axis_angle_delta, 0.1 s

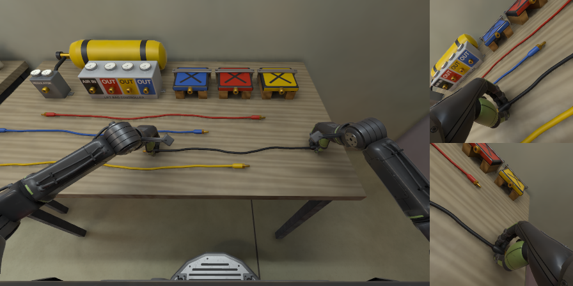R 505 -358 856, 0 -6 -100, 100 3 0, 13, tips 15 31 125, 24 60 126, 6 59 125, -10 40 66, -21 40 60. L 491 214 855, 1 5 -100, -100 0 0, 14, tips 15 -30 125, 24 -60 125, 6 -59 125, -10 -40 66, -21 -40 59. Base. Head 0 53. Camera 96 -1 1418, 60 0 -80, 0 -100 0

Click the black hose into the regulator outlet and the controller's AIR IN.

right position: 0.0 0.0 0.0; rotation: -0.71 0.68 0.18 0.1; gripper: 0.0; thumb: 0.3 2.2 -0.8; index: -0.2 -0.9 -0.4; middle: 0.0 -1.0 -0.4; ring: 0.0 0.0 -0.2; little: 0.0 0.0 -0.2
left position: 0.0 0.1 0.0; rotation: 0.67 -0.72 -0.17 0.1; gripper: 0.0; thumb: 0.2 -2.3 -0.7; index: -0.2 0.8 -0.3; middle: 0.0 0.9 -0.4; ring: 0.0 0.0 -0.2; little: 0.0 0.0 -0.2
base: 0.0 0.0 0.0
